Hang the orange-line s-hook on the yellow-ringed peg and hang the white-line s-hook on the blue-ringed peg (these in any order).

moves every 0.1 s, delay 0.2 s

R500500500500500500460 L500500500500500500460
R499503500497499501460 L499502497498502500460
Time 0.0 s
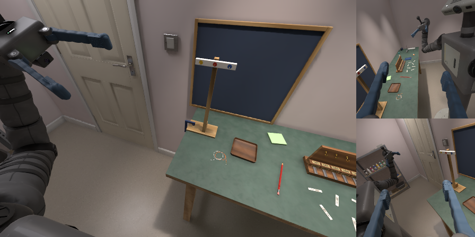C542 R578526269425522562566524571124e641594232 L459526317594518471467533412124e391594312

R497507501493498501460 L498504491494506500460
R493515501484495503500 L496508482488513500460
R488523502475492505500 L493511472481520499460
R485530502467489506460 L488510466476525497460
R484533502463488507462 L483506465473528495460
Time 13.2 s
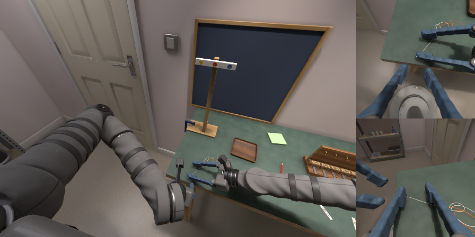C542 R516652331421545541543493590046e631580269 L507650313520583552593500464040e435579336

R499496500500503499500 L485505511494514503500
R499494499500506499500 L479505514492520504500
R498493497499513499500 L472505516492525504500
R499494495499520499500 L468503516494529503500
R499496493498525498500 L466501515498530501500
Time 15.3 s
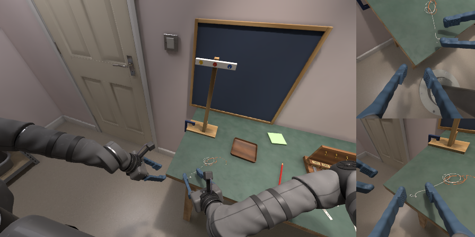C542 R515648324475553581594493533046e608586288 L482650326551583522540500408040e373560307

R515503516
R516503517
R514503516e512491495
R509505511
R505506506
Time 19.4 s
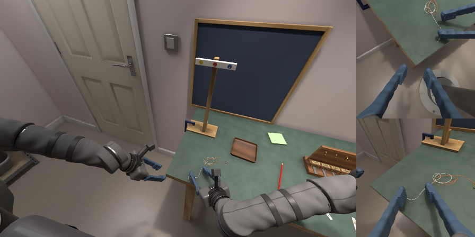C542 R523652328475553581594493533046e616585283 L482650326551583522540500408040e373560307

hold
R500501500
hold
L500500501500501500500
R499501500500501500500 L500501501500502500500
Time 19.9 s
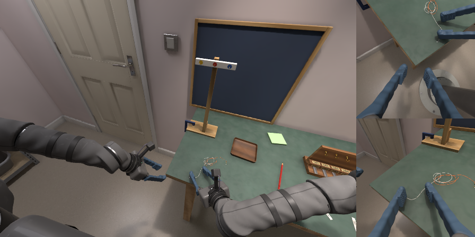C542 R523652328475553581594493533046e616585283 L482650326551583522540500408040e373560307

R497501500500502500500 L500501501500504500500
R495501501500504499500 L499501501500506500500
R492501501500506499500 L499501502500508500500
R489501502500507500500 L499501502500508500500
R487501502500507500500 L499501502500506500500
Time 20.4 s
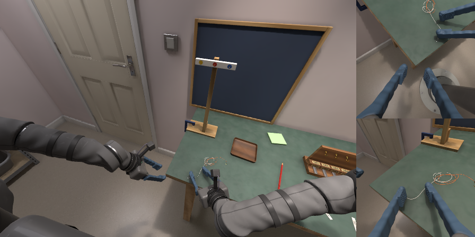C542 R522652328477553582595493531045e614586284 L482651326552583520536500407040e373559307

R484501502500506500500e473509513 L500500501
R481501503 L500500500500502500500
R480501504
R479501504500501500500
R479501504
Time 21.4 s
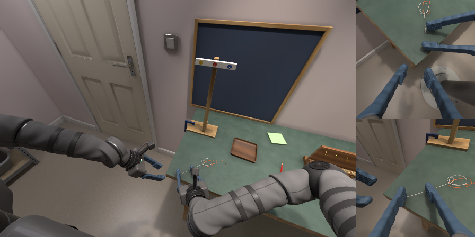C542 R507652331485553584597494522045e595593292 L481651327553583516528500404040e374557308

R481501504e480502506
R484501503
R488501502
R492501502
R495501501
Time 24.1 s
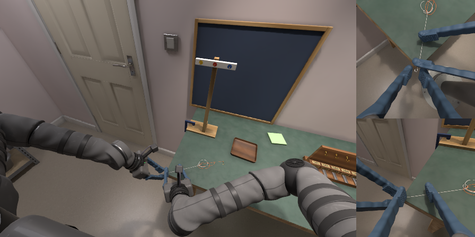C542 R495652332485553584597494522046e584595295 L483658329553584516528500404016e377561312

hold
L500500500500500501491
L500500500
hold
hold
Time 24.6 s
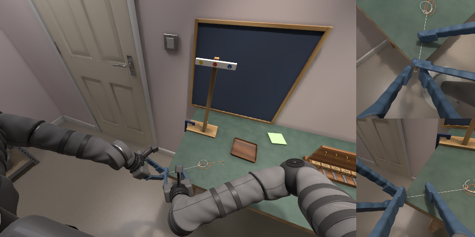C542 R495652332485553584597494522046e584595295 L483658328552584516528500404016e377561312

R500501499500500499500
hold
hold
hold
R501499500
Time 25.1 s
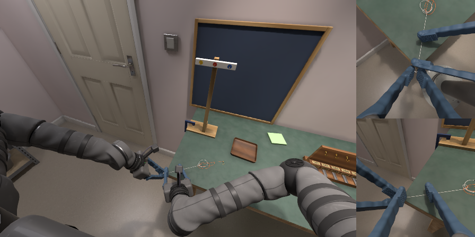C542 R495652332485553584597493522046e583595295 L483658328552584516528500404006e378561312

R502497501
R507492505500499501500
R514487511501499503500e522490498
R521487524503497508500e540491489
R526489537506494512500e554493480
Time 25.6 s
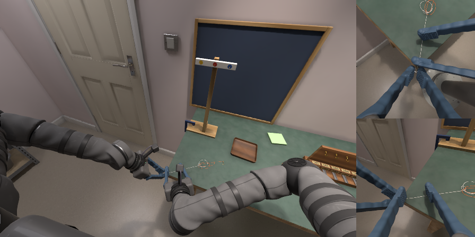C542 R496650333484553584597494522046e584595295 L484658328552584516528500404006e378560312

R533492545509489515500e565494469
R539494545510485516500e569492462
R547496537510479513500e571487455 L500498499
R552498525509475509500e567485450 L500495500
R554501510507472502500e560483449 L501491500500499500500
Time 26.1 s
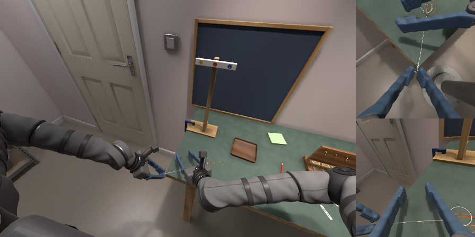C542 R509646350465539585593509535046e607591287 L483658328552584516528500404006e378560312

R551502498505471497500e550488449 L502488501
R546504490502472493500e539501447 L504487502500498500500
R540507487500476491500 L507489503500497500500
R537509486498479489500 L510491503499496500500
R536508486498481488500 L512492503500496500500
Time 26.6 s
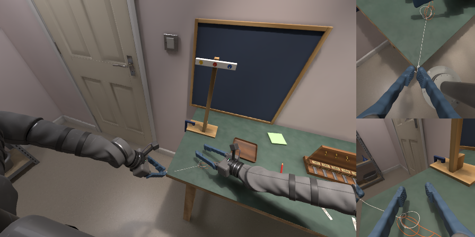C542 R530646353433532567572505569046e631586266 L484653329552584517530500405006e377559312

R540505484498479486500 L515491505500495500500
R545502480497475483500 L520490506500493500500
R543500482497476483500 L520490506500493499500
R534499487497481485500 L516493505500494500500
R520499492498488490500 L510495503500496500500
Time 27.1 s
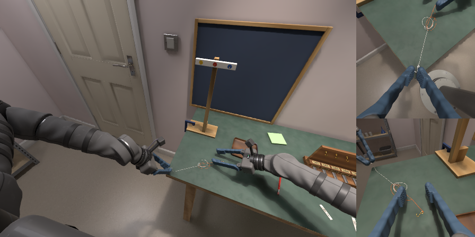C542 R548648346424549542546495589046e636592249 L491649331550584520537500407006e381559316

L505498502
hold
hold
hold
R498502503
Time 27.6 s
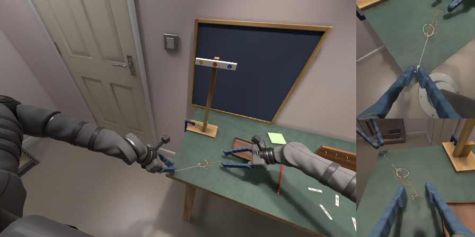C542 R555648343425559531533493594046e639587251 L494648332549584522541500409006e385560319

R496503506
R493504511
R490505514
R489505516
R490506515
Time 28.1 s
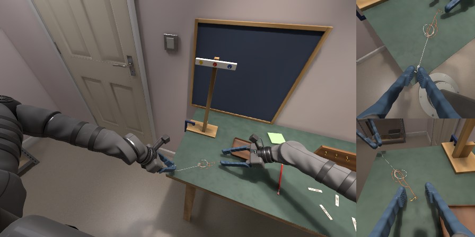C542 R553649346425559530533493594046e637587253 L494648332549584522541500409006e385560319

R492506511
R494506507
R496505504
R498505502
hold
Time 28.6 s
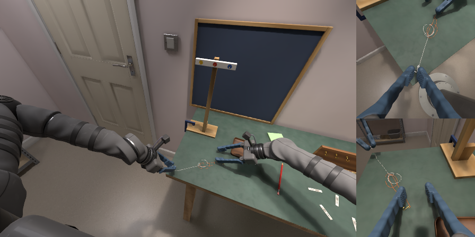C542 R549652351425559530533493594046e633590259 L494648332549584522541500409006e385560319

R500502502
R500501505
R501501509
R503501511
R505501512
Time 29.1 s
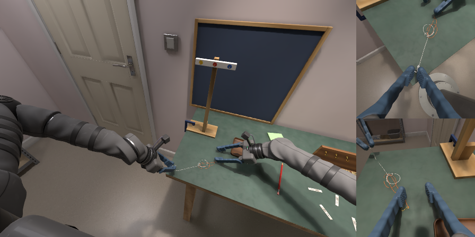C542 R549652352425559530533493594046e632591260 L494648332549584522541500409006e385560319

R507501511
R508501510 L500500500
R510501509
R512501508
R513501506e500497502
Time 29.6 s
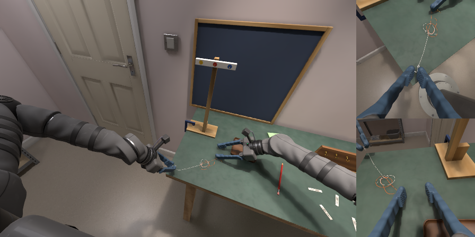C542 R551652357425559530533493594046e630591262 L494648332549584522541500409006e385560319

R513501504
R512501503
R510501502
R507501501
hold
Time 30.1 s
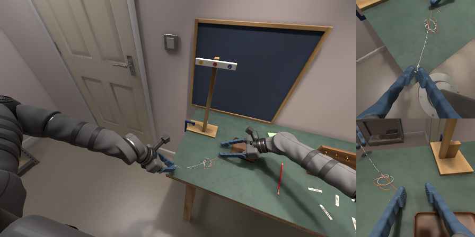C542 R556652359425558530533493594046e630591263 L494648332549584522541500409006e385560319

hold
hold
L503496503499495498500
L506490506497489496500
L511481511494480493500
L516473516491472489500
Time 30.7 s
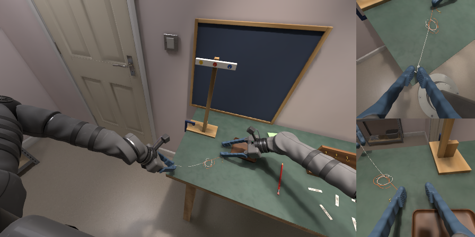C542 R557652359425558531533493594046e630590263 L495647332550584523544499410006e385560319

L520467520489466486500
L522464523488463485500
L523462524488462483500
L523462523488462482500
L522462521488463480500
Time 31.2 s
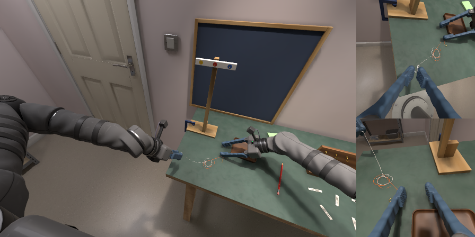C542 R557652359425559531533493594046e631590263 L502634340551579534577477440006e388561321

L521462520488463479500
L521462518488464477500
L520461516488464476500
L520461515488465475500
L519461514488466474500
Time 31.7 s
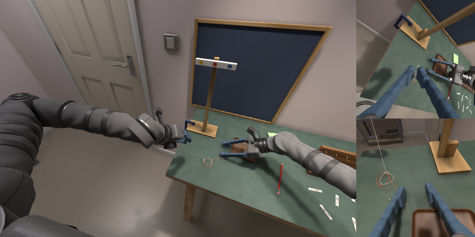C542 R557652359425559531533493594046e630590263 L512617349551571549583445495006e395562326

L518462512488467473500e524501512
L518461511489468472500e525501512
L518461509489469470500e526502512
L517461507489470469500
L516462506489470468500
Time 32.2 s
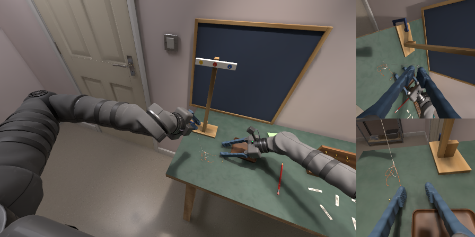C542 R557652359425559531533493594046e630590263 L520600355549561562546421541006e405563331

L516461506489471468500
L516461507489473467500
L516461508490474466500
L517462510490475464500
L518462511491476464500
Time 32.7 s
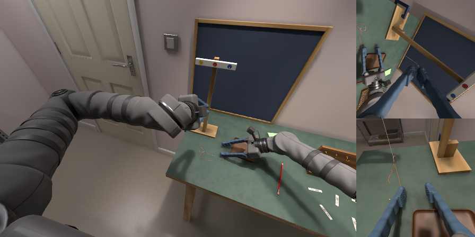C542 R557652359425559531533493594046e630590263 L527583357546550574483423562006e418565336

L519461513491477463500
L519461514491478462500e537509504
L519461514492479461500e537510502
L519461514493480461500e538512500
L519462513493482461500e538514498
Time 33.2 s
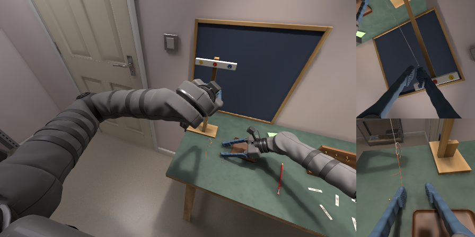C542 R557652359425559531533493594046e630590263 L535566363542537583427459555006e433569339

L517465513494484463500e536513497
L513472510496488470500
L509480507497492479500
L505489504499495488500
hold
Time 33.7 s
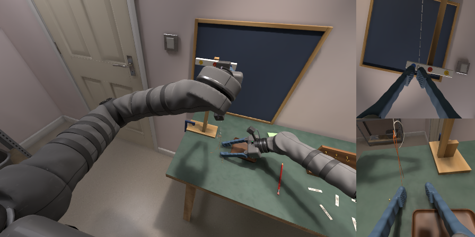C542 R557652359425559531533493594046e630590263 L542551368537524590407509536006e449574338

hold
hold
hold
hold
hold
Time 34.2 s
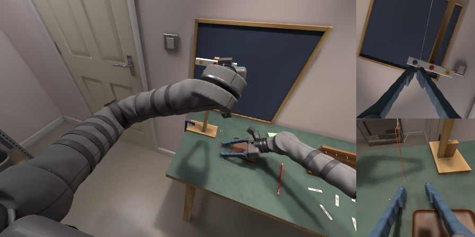C542 R557652359425559531533493594046e630590263 L543549369535522591407516533006e452575337

hold
hold
hold
hold
hold
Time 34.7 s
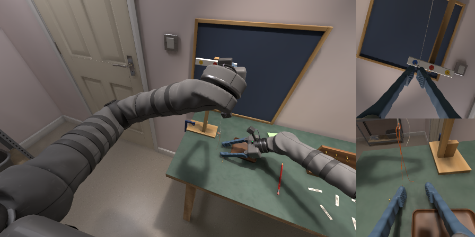C542 R557652359425559531533493594046e630590263 L543549369535522591407515533006e452575337

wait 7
L497497501
L492493502
L484486504
L477480505e482490504
L472476506e478487504
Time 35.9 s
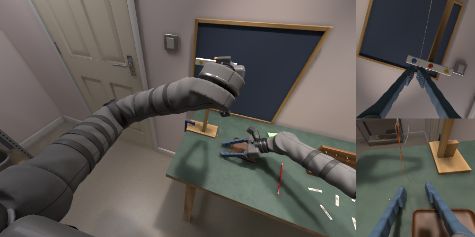C542 R557652359425558531533493594046e630590263 L541548369535522591407515533006e451575338

L469474507
L469473508
L468472508
L468472508
L468473507
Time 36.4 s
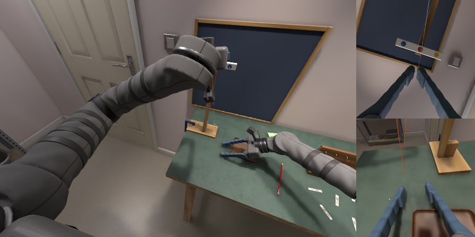C542 R557652359425558531533493594046e630590263 L529537372536522591407515533006e442570339

L469474507
L471475506
L477481505e480486499
L484487504e485489499
L491493503e491494499
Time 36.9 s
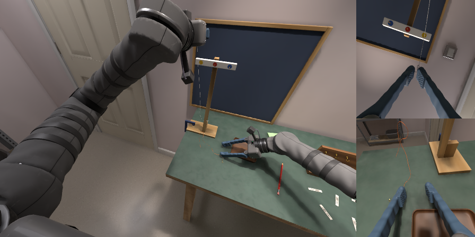C542 R557652359425558531533493594046e630590263 L515526375536522591407515533006e432564339

hold
hold
hold
L500500500
hold
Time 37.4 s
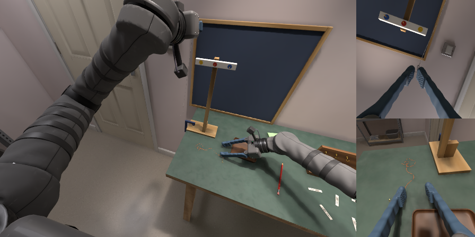C542 R557652359425558531533493594046e630590263 L512523376536522591407515533006e428562339

hold
hold
hold
hold
hold
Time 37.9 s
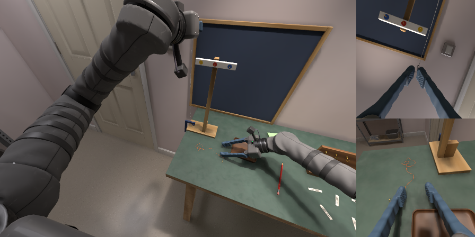C542 R557652359425559531533493594046e630590263 L512523376535522591407515533006e428562339

hold
R501500500 L507505499
R501498499 L515511497
R500496497 L527521494500501500500
R499493494 L536529491
